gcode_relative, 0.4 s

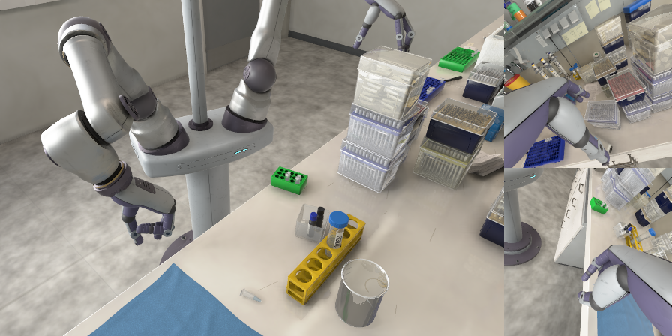R 541 -323 49, 6 -20 -98, 10 97 -20, 4, tips 17 33 137, 24 70 139, 6 37 98, -11 30 88. L 351 400 253, 9 -10 -99, -86 -51 -3, 106, tips 17 12 136, 28 -115 137, 6 -116 138, -18 -116 134. Camera 1067 -378 596, -70 38 -61, 47 88 1

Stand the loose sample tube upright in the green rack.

T1 G91 G1 X25.7 Y33.2 Z9.9 A9.6 B-9.4 C8.9 S4.0
